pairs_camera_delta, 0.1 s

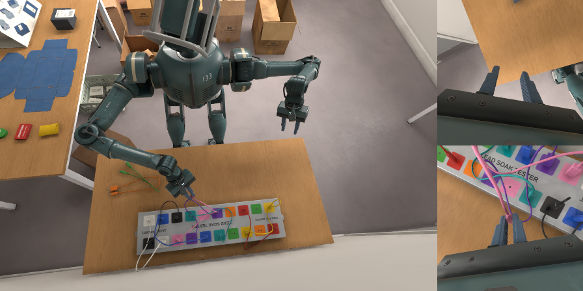R -121 216 918, 33 68 65, -70 64 -32, 11. L 303 -69 908, 12 68 72, -86 -29 42, 42. Base. Camera 1045, 4 -41 -91

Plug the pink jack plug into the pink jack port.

R: position x=+12 y=+16 z=-9 rotation rx=-6.9 ry=+6.3 rz=-3.1 grip=-11 | L: position x=+0 y=+0 z=+0 | base forward=+0 left=+0 turn_left=+0.0
